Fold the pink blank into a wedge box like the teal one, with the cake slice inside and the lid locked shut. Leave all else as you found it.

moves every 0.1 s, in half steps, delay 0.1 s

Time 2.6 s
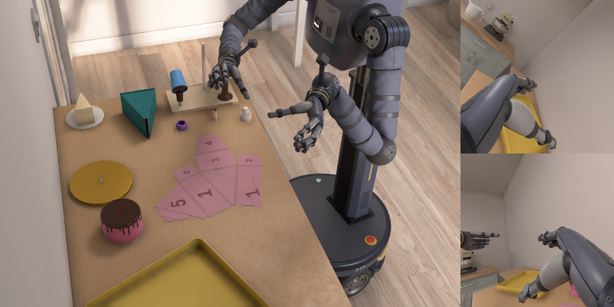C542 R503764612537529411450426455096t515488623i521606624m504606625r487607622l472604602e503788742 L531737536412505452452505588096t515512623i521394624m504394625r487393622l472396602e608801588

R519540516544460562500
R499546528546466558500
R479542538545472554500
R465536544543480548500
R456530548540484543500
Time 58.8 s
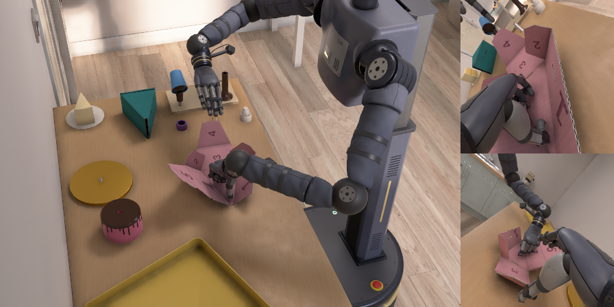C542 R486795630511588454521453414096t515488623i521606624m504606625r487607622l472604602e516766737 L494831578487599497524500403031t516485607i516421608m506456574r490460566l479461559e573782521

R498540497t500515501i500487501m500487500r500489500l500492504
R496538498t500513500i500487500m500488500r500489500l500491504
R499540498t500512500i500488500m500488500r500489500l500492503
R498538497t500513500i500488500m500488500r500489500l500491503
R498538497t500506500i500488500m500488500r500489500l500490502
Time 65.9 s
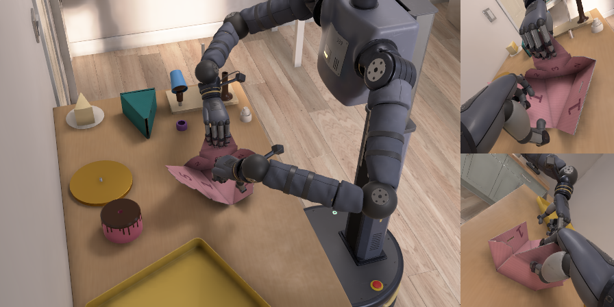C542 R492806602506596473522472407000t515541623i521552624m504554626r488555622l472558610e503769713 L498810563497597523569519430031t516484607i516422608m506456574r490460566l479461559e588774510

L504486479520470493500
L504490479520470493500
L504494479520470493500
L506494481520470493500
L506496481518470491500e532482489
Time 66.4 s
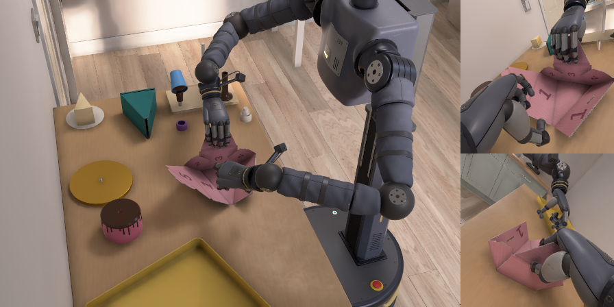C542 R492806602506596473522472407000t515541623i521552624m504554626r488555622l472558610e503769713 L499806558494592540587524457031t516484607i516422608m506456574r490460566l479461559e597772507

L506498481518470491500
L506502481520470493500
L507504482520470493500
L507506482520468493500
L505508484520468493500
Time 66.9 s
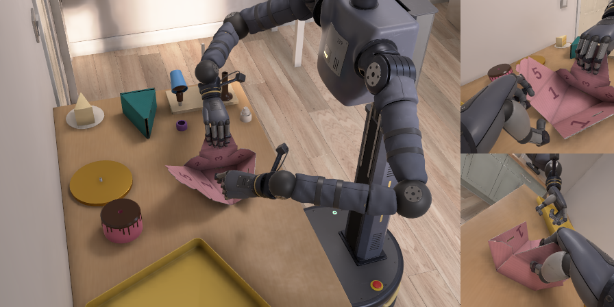C542 R492806602506596473522472407000t515541623i521552624m504554626r488555622l472558610e503769713 L501806554487584553597522489031t516484607i516422608m506456574r490460566l479461559e606768505

L506510485520470493500
L506512485520470493500
L508512487520470493500
L508512487518470491500
L506512485520470490500
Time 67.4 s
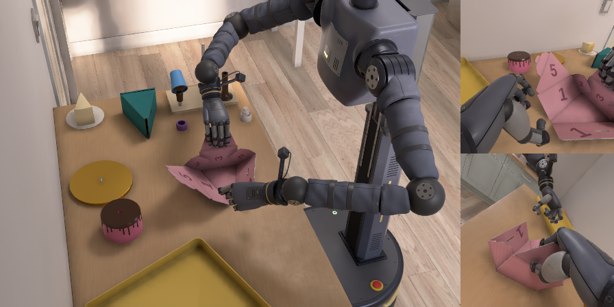C542 R492806602506596473522472407000t515541623i521552624m504554626r488555622l472558610e503769713 L503808550476574563597514521031t516484607i516422608m506456574r490460566l479461559e614765505

L506514485521470492500
L506514488520468493500
L506512488518470494500
L504508492512482496500
L500504497505494496500
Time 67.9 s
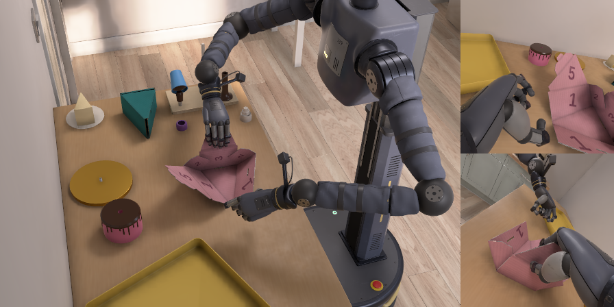C542 R492806602506596473522472407000t515541623i521552624m504554626r488555622l472558610e503769713 L504811546463565567588501548031t516484607i516422608m506456574r490460566l479461559e621770509

hold
hold
hold
Lt500503504i500494503m500499504r500500501
Lt501515511i500479506m499492519r500499511l500500502
Lt501531511i502463503m497460539r498478540l499496526
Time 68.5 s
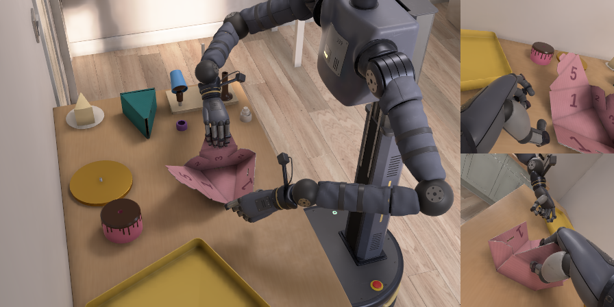C542 R492806602506596473522472407000t515541623i521552624m504554626r488555622l472558610e503769713 L504811546463564567587500549035t516487610i516417610m507456577r490460567l479461560e621771510

Lt499541499i505459495m494427531r496438545l495466545
Lt497535489i505472493m498432513r497414522l491424527
Li503487495m503459496r500439500l490421496
Lt499507494m503480493l495451478
Lt500503497r501489494
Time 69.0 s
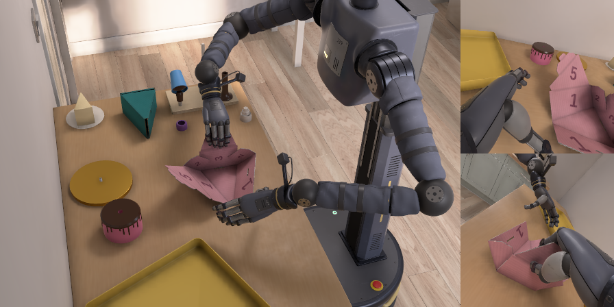C542 R492806602506596473522472407000t515541623i521552624m504554626r488555622l472558610e503769713 L504811546463564567587500549096t514535608i521371607m503378612r487378609l469383592e621771510

Lt501498502i500503503m500500502r500498501l503504504
L500510507498496501500t500489508i500511509m500511509r500508508l503511511
L501520514498494504500t500488509i500511509m500512509r500511509l502511510
L501528522498494504500t500489507i500511508m500510507r500505504
L502532526498492504500t500494504i500504503m500504503r500505503
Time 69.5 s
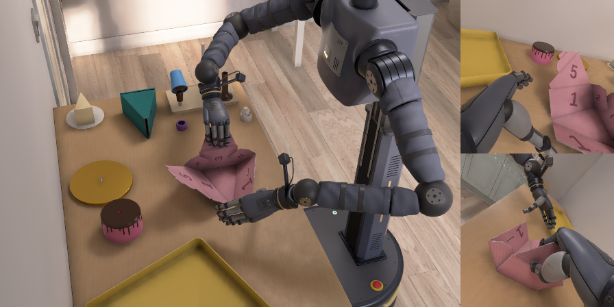C542 R492806602506596473522472407000t515541623i521552624m504554626r488555622l472558610e503769713 L504814548460564565586502551096t515525615i521381616m504382618r487382615l472389598e623775513

L500532527498490504500t500496502i500504503m500502502
L495528526498490501500t500499501i500504502m500502501
L487522522502492496500t500507496i501502501m500501501
L482514519505492494500t500502499
L480506513506492491500t500491503i500504502m500502501
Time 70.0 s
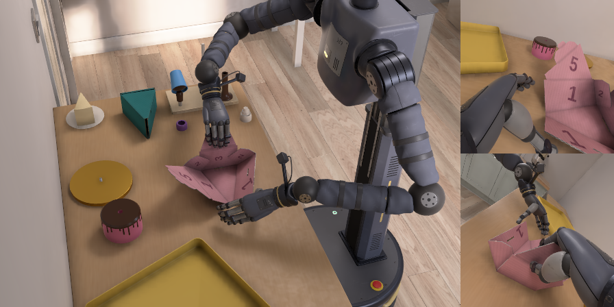C542 R492806602506596473522472407000t515541623i521552624m504554626r488555622l472558610e503769713 L503821555454564561581502558096t515524617i521387620m504386621r487385617l473391599e625789527

L478500507509494488500t501476507i499511504m500507501
L475494504509496488500t501500500i500499500m500499500
L474494502509498488500t500509497m500497499l499496497
L474494502507502492500
L474496502505504494500t500507498l499497498
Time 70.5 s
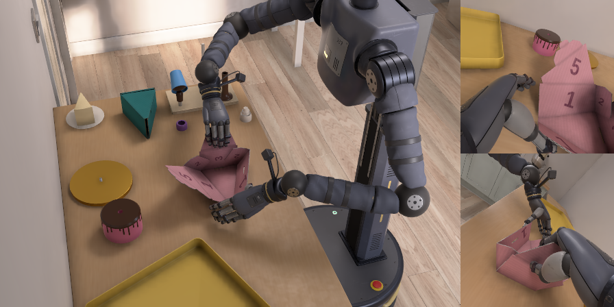C542 R492806602506596473522472407000t515541623i521552624m504554626r488555622l472558610e503769713 L497820557458564565578489561096t515519619i521388620m504386621r487385617l472390598e617794530

L475498504504508495500t500503498
L475498504502512496500t500501499
L484500502t500499500
Lt501498500
Lt503498500
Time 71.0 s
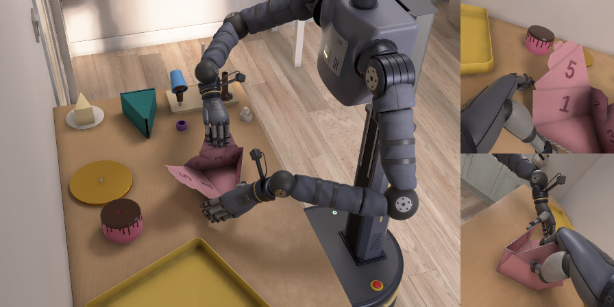C542 R492806602506596473522472407000t515541623i521552624m504554626r488555622l472558610e503769713 L492819558465564569582485555096t515523617i521387620m504386621r487385617l472388597e608793526

Lt503498500
L498500501500502500500t499498501i500504502m500503502r500502502l500503502
L492500506500514500500t498500501i500512506m500511505r500511505l500510507
L488500511500526500500t498502500i500512505m500512504r500512504
L492500513500528503500i500512503m500511502r500512502l501510506
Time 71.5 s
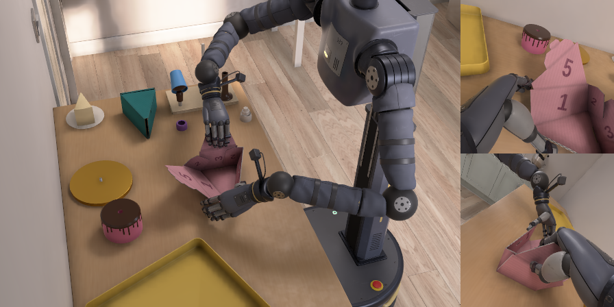C542 R492806602506596473522472407000t515541623i521552624m504554626r488555622l472558610e503769713 L491819560470564571586486549096t515521618i521393624m504393624r487392620l471394601e607792525

L502500516498524507500i500496498m500511500r500512501l501508504
L508498517496518508500i500490497m500512501r500512500l501509504
L510498517496514508500t500483505i500501500m500502500r500501500l500501501
L512498516497512510500t501467507i500515503m500502500
L514500515497512510500t501454505i499525504m500506500
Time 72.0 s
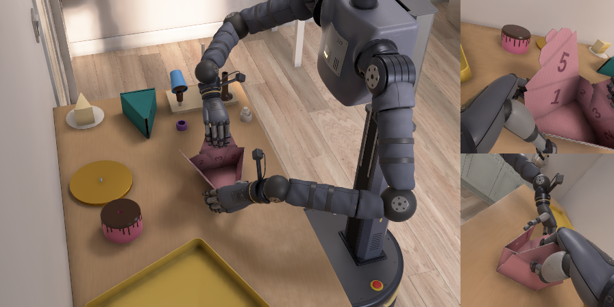C542 R492806602506596473522472407000t515541623i521552624m504554626r488555622l472558610e503769713 L493819564480564574594493532096t515514621i521400626m504406625r487405622l472404606e604787520

L514500515497512510500i499520502
L511500514496510508500t501469499i500523496m500518498r500505500l500502501
L506500508496506505500t501478496i500522492m500517497r500513500l500510503
Lt502477491i500524491m500525496r500520500l500518502
Ri499496499l501498499 Lt501487494i500517495m500519499r500524500l500523501
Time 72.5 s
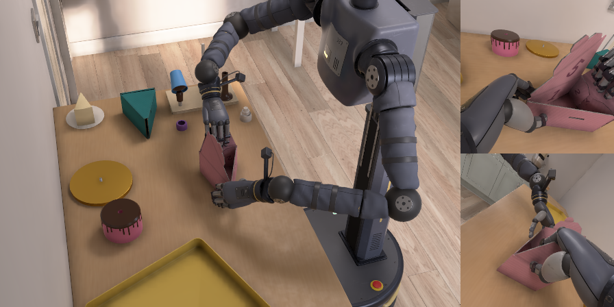C542 R492806602506596473522472407000t515541623i521552624m504554626r488555622l472558610e503769713 L497819567482565574597500524025t515470624i520431625m504431623r487416622l473416610e607786518

Ri499493498 Lt500496498i500512498m500510501r500524500l500522500
Ri498491496 Lt500498502i501505501m500502503r500504500l500500501
Ri499487494m501500499r499500500l501499499 Lt502482500i501508500m500501503r500493500l501487500
Rm501500498l500499499 Lt502482499i502508500l500485499
Ri500487494r499499499l500499499 Lt501484499i502508500m501502501
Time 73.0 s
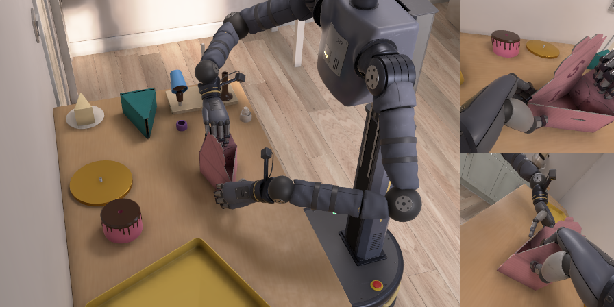C542 R492806602506596473522472407000t515541622i520552624m504554625r487555622l473557609e503769713 L496818567481565574597500525024t515473626i521433627m504435627r487428622l473421610e607786518

Lt501486498i501511499m501504498
Lm501506496
L498502507m500505497
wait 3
R500512500t500510496i500499499m499500501r501500501
Rt499499501i501512503m499507503r501497499
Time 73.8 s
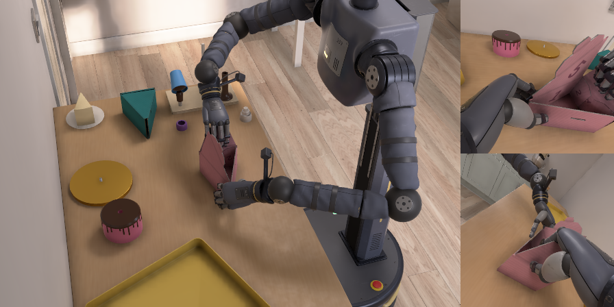C542 R492806602506596473522472407000t515541623i521552624m505555624r486555621l472557609e503769713 L496818566481565574597500525024t516472627i523432628m504435626r487425622l472417609e607786518

Rt499477505i501524505m500523505r503486485l503493496
R502510499t500460504i502543502m501538503r503481465l508481480
Rt500457499i501537498m502536499r502488452l507483464
Rt501469495i501526495m502528496r500501465l502492460
Rr500504483l499501474
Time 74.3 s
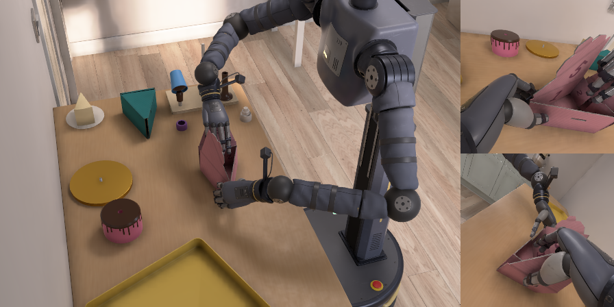C542 R492807602506596473522472407074t515504627i523594628m505591629r490535585l480538587e503770713 L496818567481565574597500524024t516472627i524432628m504435626r487425622l472417609e607786518

Rm501507498r500502495l500501491
Rl500500498 L500502500
Rt500505502i500496501m500498500r500501498l500500498
R498492507506500501500t500517502i500486501m500489500e492486503
R494484515510500503500t500517501i500485501m500488500e486474505
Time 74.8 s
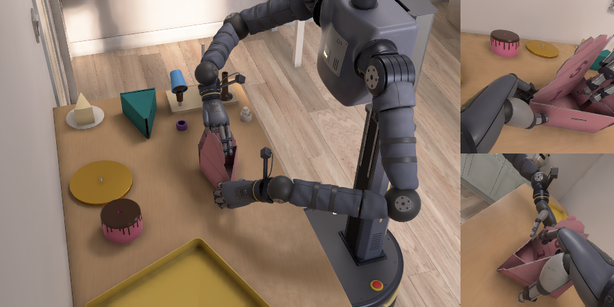C542 R492807602506596473522472407096t515489623i524604625m506605625r490540567l479539561e503770713 L496818567481565574597500524024t516472627i524432628m504435626r487425622l472417609e607786518

R493478520512502503500t500511500i500489500m500488500
R494478522512502503500t500509499i500489500m500488500
R492478523510502503500t500512500i500489500m500488500
R493476528503504500500t500506500i500490500m500488500
R490474537492506499500t500504500i500495500m500495500
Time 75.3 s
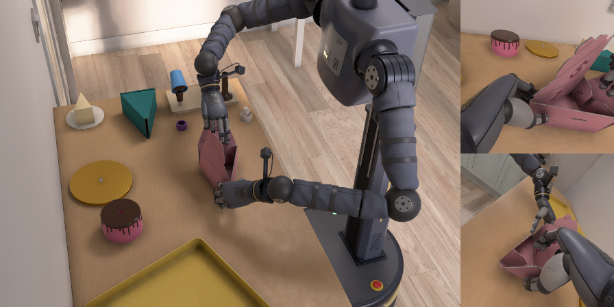C542 R490802608504598483522482404058t515511624i523582626m506585625r490541566l479539560e500763715 L496818567481565574597500524024t516472627i524432628m504435626r487425622l472417609e607786518

R491476544482508496500t500503500m500495500
R490478550479510496500t500506499i500497499m500497499l500500499
R490482553479510496500t499500500i500499500m500498500
R489490556478512497500t499500500
R488496557478512497500t500499500l501500500
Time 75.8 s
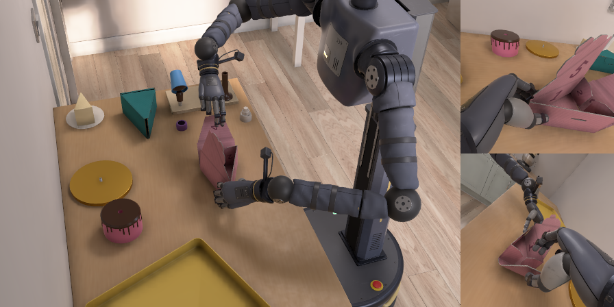C542 R488796620504595468513468406043t515518624i523576625m506577625r490541566l478539559e509762731 L496818567481565574597500524024t517472627i524432628m504435626r487425622l472417609e607786518

R490498553482510496500
R489498546486508498500
R493498528492506499500
R497500510
hold
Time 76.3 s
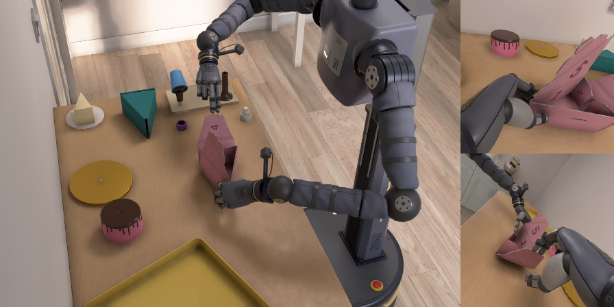C542 R485794632502589453504453412045t515517624i523577626m506577625r490541566l479539559e520761744 L496818567481565574597500524024t517472627i524432628m504435626r487425622l472417609e607786518

R500500500500500500500
hold
hold
R502512509496500501500
R500526520492502499500
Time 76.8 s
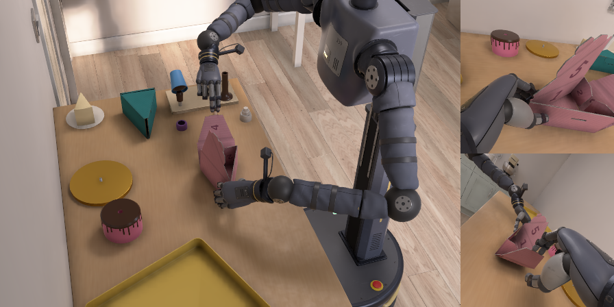C542 R485794633502588453504453412045t515517624i523577626m506577625r490541566l479539559e520761744 L496818567481565574597500524024t517472627i524432628m504435626r487425622l472417609e607786518

R501538514492502499500
R504542495492500499500e511524494
R507530470494496499500e493524480
R510510450500494500500
R512494439501494502500
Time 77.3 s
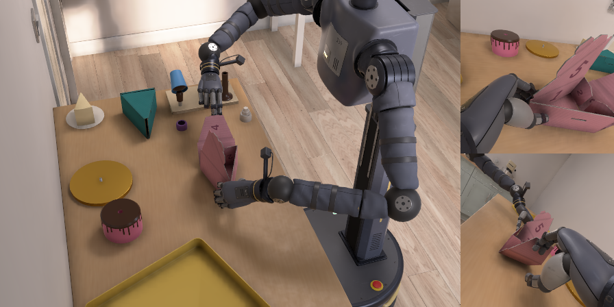C542 R487803631503585447505447415045t515517624i523577626m506577625r490541566l479539559e524766743 L496818567481565574597500524024t517472627i524432628m504435626r487425622l472417609e607786518

R513492438503492500500
R512494439504490499500
R510496440506490501500
R511500442506490501500
R511504444506490501500
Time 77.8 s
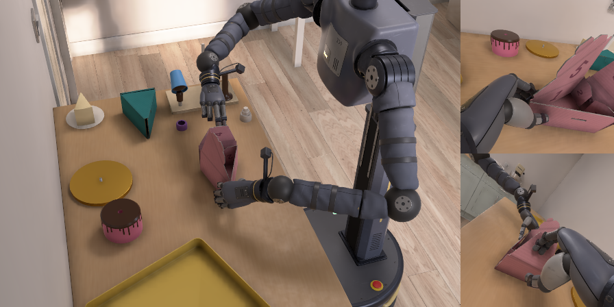C542 R490802614507587451512450414045t515517624i523577626m506577625r490541566l479539559e514770731 L496818567481565574597500524024t517472627i524432628m504435626r487425622l472417609e607786518

R512512449504490502500e473506450
R510520453506492501500
R507526460508496501500
R506530468510498503500
R506534478516500505500
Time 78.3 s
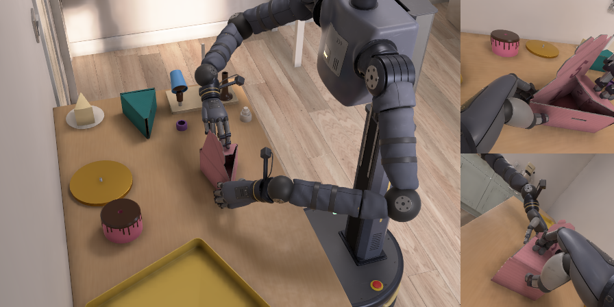C542 R492807601510590457519456412044t515517624i523576626m506576625r490541566l479539559e507772718 L496818567481565574597500524024t517472627i524432628m504435626r487425622l472417609e607786518

R505536486522500506500
R501526492515500504500
hold
hold
R501500502501500502500
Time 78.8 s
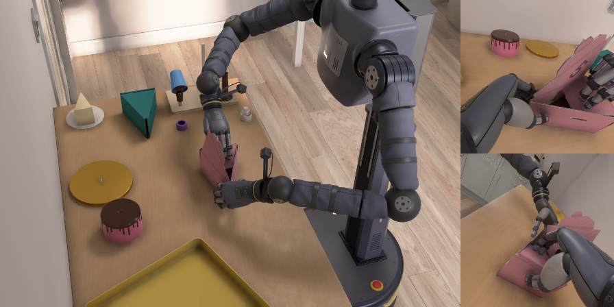C542 R493813599507594468520467408045t515517624i523576626m506577625r490541566l479539559e503771712 L496818567481565574597500524024t517472627i524432628m504435626r487425622l472417609e607786518

hold
R500500500503500500500t500507500i500493500
R498502501506500501500t500512500i500487500
R498504501510500503500t500503500i500498500m500499500
R498504501512500503500t501505499i500500499m500496499r500500499l500500499
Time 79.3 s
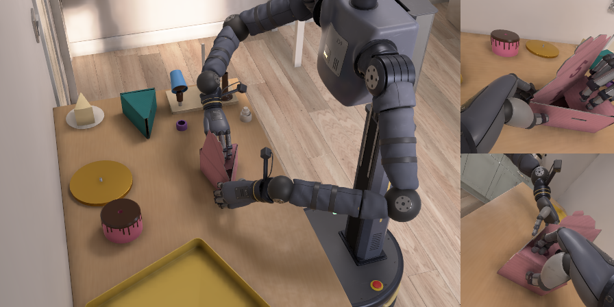C542 R493813599506596471520471407037t515521625i524569626m506577625r490541566l479539559e503771711 L496818567481565574597500524024t517472627i524432628m504435626r487425622l472417609e607786518

R500506500511500502500t501508498i500499499m500493499r500500498l500501498
R500506500511500502500i500496499m500494499r500500498
R500506500512500503500t500505500r500500498
R500504500512500503500t500505500i499496500m500498500l500500499
R498506501510500503500t500506499i499496499m500497499r500500498l500500499
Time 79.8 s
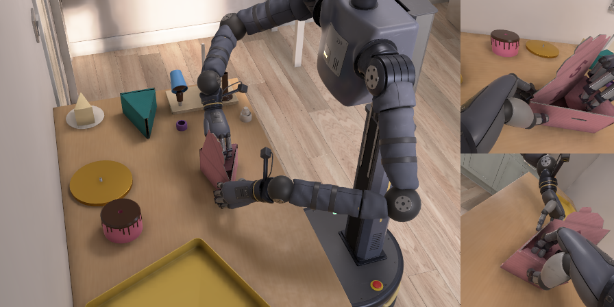C542 R492815600504599483521483404028t515526624i524569625m506570624r490541563l479540557e500767708 L496818567481565574597500524024t517472627i524432628m504435626r487425622l472417609e607786518

R499508506510500503500t501508498i499495499m500496499l500500499
R499508508510500503500t501508498i500494499m500496499l500500499
R499506508508500501500t501507499i500494499m500497500r500501499
R499506506506500501500t500507499i500494499m500497500r500501499l501500499
Rt500506499i499493499m500496500r500501499
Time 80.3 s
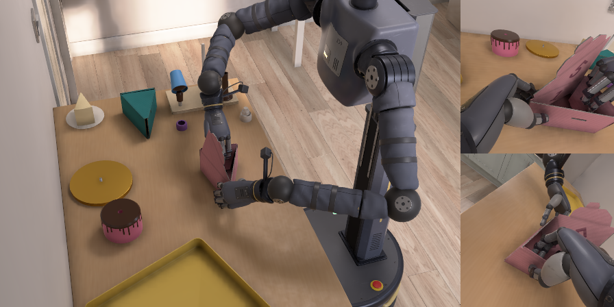C542 R492817602502600491521491403015t516534622i523564625m506565624r490541561l478540556e499766707 L496818567481565574597500524024t517472627i524432628m504435626r487425622l472417609e607786518

R500502503t500507498i499492498m500494499r500500499l500501499
Rt500508498i499491498m500494499r500500498l500501499
Rt500510497i499491497m500494498
Rt499498502i498494500m498494500l500500499
Rt499506502i498488495m498489494
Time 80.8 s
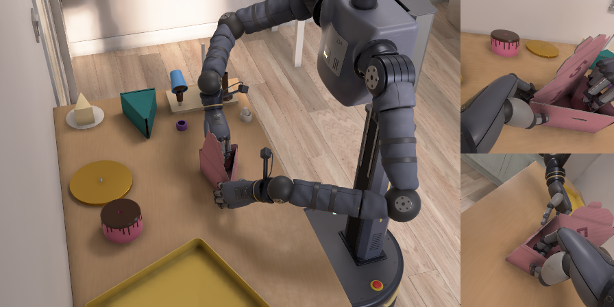C542 R492817602502600491521491403010t515536622i523561625m506562624r490541559l479541554e499766707 L496818567481565574597500524024t517472627i524432628m504435626r487425622l472417609e607786518

Rt499505502i498488495m499489494
Rt498505501
Rt500512498m500494497
Rt502520495
Rt503525491
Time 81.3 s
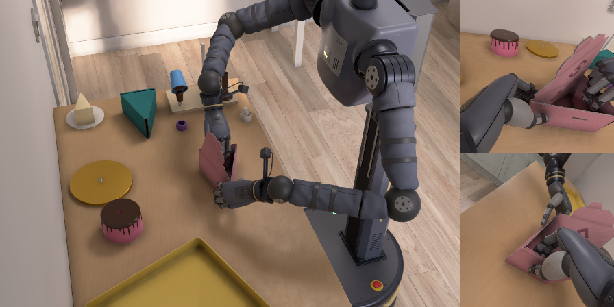C542 R492817602502600491521491403007t513535626i522556623m504557622r490541559l478541554e499766707 L496818567481565574597500524023t517472627i524432628m504435626r487425622l472417609e607786518

hold
hold
hold
hold
R500504497
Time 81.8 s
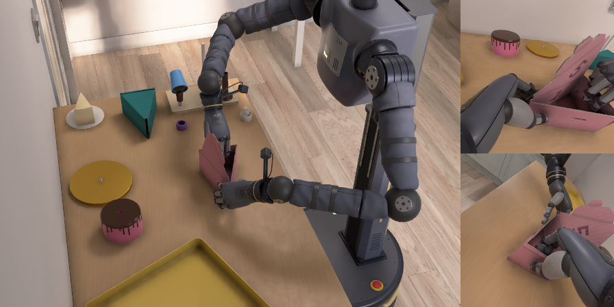C542 R492817603502600492521492403001t514540625i522557623m504557622r490541559l478541554e499766707 L496818567481565574597500525023t517472627i524432628m504435626r487425622l472417609e607786518

R500510497
R502512496t500503498
R503518498t501506496
R502522499t502509494
R501526502t504515492i500496498m500497498
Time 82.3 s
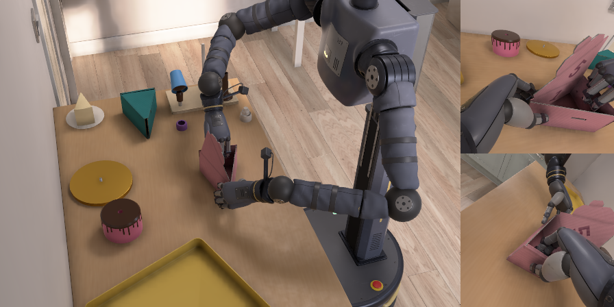C542 R492818602501600491521491403002t513538624i521554622m504555620r490542558l478541554e499767707 L496818567481565574597500525023t517472627i524432628m504435626r487425622l472417609e607786518

R501530502t505521491i500497499m500498499e502506496
R501534502t505522492i499495498m500496498
R501538502
R501542502
R501542502
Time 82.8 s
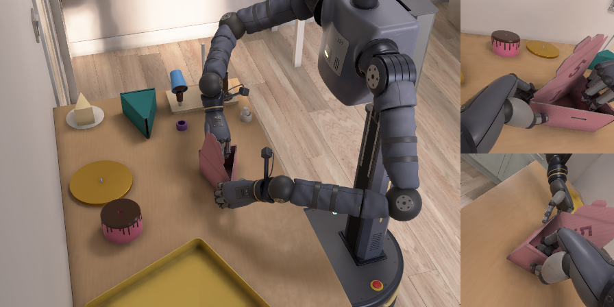C542 R492819602499600490521490403001t514538623i521554622m503555620r490542557l478541554e499767707 L497818567481565574597500525023t517471627i524432628m504435626r487425622l472417609e607786518

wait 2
R501534502t502511496i500497499m500498499r500500501 Lt500493499i499506499m500502499
R501528502t499500500i500500501m500500501 Lt500499500i500500501m500501500
R501520502t500499500i500502500m500502500 Lt500501500i500499500m500499500r500498500l500498500
R502514503t500498500i500503500m500503500 Lt500503499i500498499m500497500r500497500l500497500
R501506504t500498500i500504500m499504500 Lt500504499i500494499m500496500r500495500l500497500
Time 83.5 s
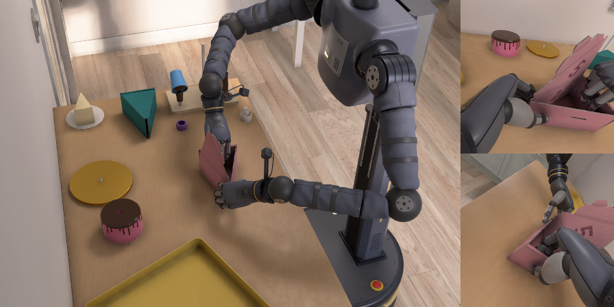C542 R492819602500600491521491403005t514535624i521554622m503555620r490543556l478541554e499767706 L497818567481565574597500525026t517473627i524430629m504434626r487425622l472416609e607786518

R501498504t501491500i500508502m500508502l500500501 L498500504t499507498i500491498m500493499r500492500l500493499
R500488503t501491500i501508502m501508503r500496505l500500503 Lt499511498i499488495m500487499r500486500l500488496
R500472500i502508502m502507503r500498505 Lt499515498i498490495m500482499r500480500l500485494
R500454500t500497501i502505502m502505503r500499503 Lt499511499i498491498m500486500r500486499l500489495
R498442501500502500500i502504501m502504502r500500502l500500502 L500500500500502500500t499505500i499495500m500495500r500495499l500495498
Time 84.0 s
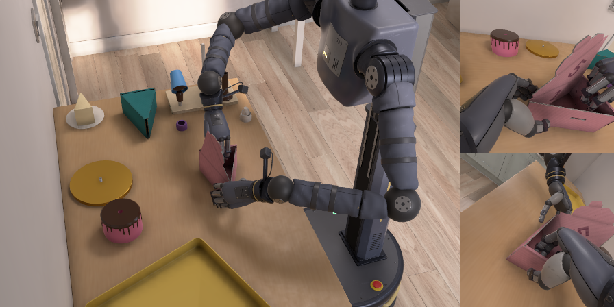C542 R492816602502600491521491403024t515526624i522565624m504565623r490540561l478540556e498765707 L496818567481565574597500524051t516485625i523420625m504419626r487408622l472402606e607786518

R489436506501506502500r500499503 L498500507500504500500i499499500m500502500r500503500l500501500
R474436512504510502500r500500502 L496502511500506500500m500504500r500505500l500503502
R447446522506518505500r500500503l501499502e488458517 L495502514500506500500r500506500l500504502
R422460533507526510500 L495502514500506500500r500506500l500504502
R412466539508532511500 L495502514500506500500r500506500l501505502
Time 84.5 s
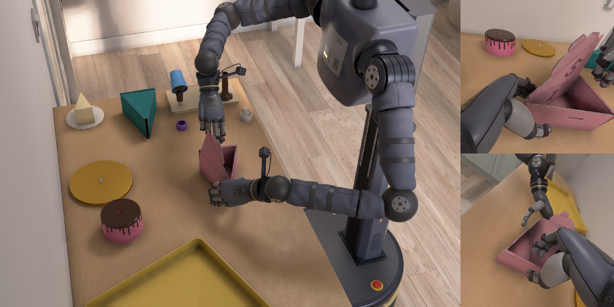C542 R485800605499600494513494401029t515524625i524569625m506569625r490540565l478540558e495757710 L496818569484565575598500521059t515490625i521416625m504416626r487407622l472400605e605786519

R411468542508532511500 L495500514500508500500r500507500l500504502
R410468540508532511500 L495500514500508500500l500504502
R410472540508532511500 L494500512500506500500r500503500l500506502
R412476539508532511500 Ll500506502
R412480539510532513500 Ll500504501
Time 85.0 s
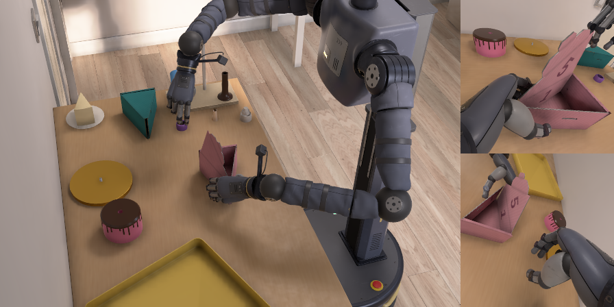C542 R460791617488599504482502402029t515524625i524569625m506569625r490540566l479539560e494749714 L494819573489565576599500514059t515490625i521416625m504417626r487415622l472408608e601787520

R412484539510532513500 Ll500504500
R412490539508532511500e492480489
R413496538508532511500e491484484
R413500538508532511500e491488482 L500502500
R413502538508532511500
